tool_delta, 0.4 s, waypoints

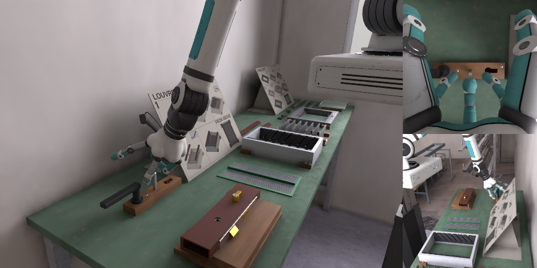R -126 347 682, -41 87 26, 91 39 12, 96, tips 0 -113 134, 103 -33 137, 20 28 147, 12 -17 93, -33 -11 147. Base. Camera 423, 0 32 95, 100 -1 0

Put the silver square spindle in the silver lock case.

R499501502500500500497t500501500i500500500m495493501r500500500l508503501 B500500500
